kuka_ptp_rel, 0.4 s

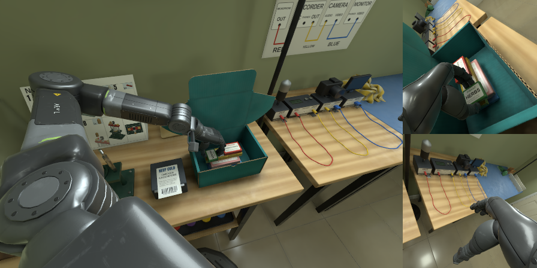R joints 99 39 -72 100 -111 93 -123, 518 -154 347, 0 0 -100, 100 0 0, 96, tips 15 -12 123, 21 106 124, 4 106 125, -13 107 122, -28 104 102. L joints 88 75 -111 121 66 -35 18, 390 255 73, 0 0 -100, -78 62 0, 39, tips 15 -19 125, 24 -74 126, 7 -73 125, -10 -42 56, -22 -42 51. Torso joints 363. Base. Head 37 46. Camera 58 50 595, 54 42 -73, 61 -79 0

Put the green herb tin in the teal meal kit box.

L: PTP_REL {A1 3.03, A2 0.66, A3 2.32, A4 2.29, A5 3.63, A6 -4.37, A7 -0.48}
L: GRIP(48.3)
L: SET_thumb({thumb_x -0.3, thumb_y 7.1, thumb_z 0.2})
L: SET_index({index_x 0.1, index_y -7.6, index_z 0.2})
L: SET_middle({middle_x -0.1, middle_y -7.6, middle_z 0.3})
L: SET_ring({ring_x 0.1, ring_y -0.3, ring_z 1.2})
L: SET_little({little_x 0.3, little_y 1.0, little_z 1.1})
